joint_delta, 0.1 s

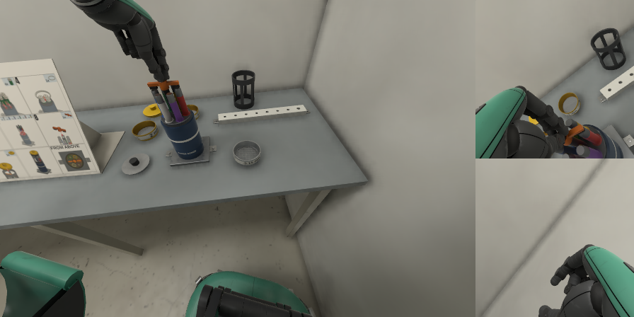R joints 145 4 -30 58 30 -111 25, 478 -97 686, 58 0 -82, 82 -1 58, 17, tips 15 24 124, 15 70 126, 6 43 74, -10 40 66, -22 39 60. L joints 113 69 -67 122 74 -101 64, 486 261 246, 1 0 -100, -96 -30 -1, 0, tips 15 -43 123, 25 -51 125, 8 -49 124, -10 -41 59, -22 -41 54. Torso joints 157. Base. Head 13 38. Camera 183 18 390, 60 18 -78, 22 -97 -5

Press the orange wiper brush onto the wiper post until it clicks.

R504497499490499505498501t500500500i500500500m500500500r500500500l500500500 L498496497494500500497500t502481492i496511495m498509496r500500499l500499498 T499 B500500500
